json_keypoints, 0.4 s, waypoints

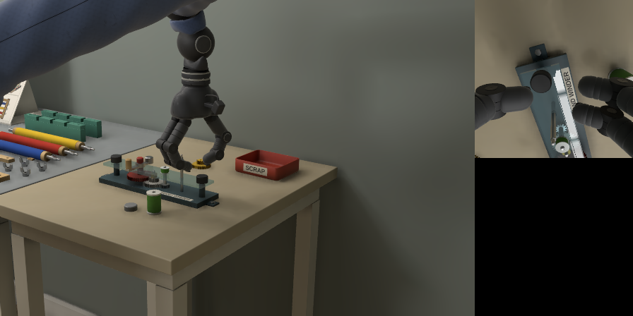R 695 -236 85, 0 -1 -100, -98 18 0, 40, tips 0 -32 158, 15 32 160, -15 30 160. Base. Camera -244 -1187 506, 72 64 -29, 67 -74 2
{"arm": {"points": [695.4, -235.3, 205.4, 724.8, -241.4, 85.4, 665.7, -230.7, 85.5], "thumb": [0.0, -31.6, 158.1], "index": [15.2, 32.2, 159.8], "middle": [-15.2, 29.7, 160.5]}, "base": [0.0, 0.0, 0.000]}

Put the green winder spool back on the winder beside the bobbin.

{"arm": {"points": [613.5, -216.7, 195.7, 642.8, -214.4, 75.6, 583.2, -219.8, 75.8], "thumb": [0.0, -32.1, 158.2], "index": [15.2, 30.9, 160.0], "middle": [-15.2, 30.3, 160.4]}, "base": [0.1, 0.0, 0.000]}
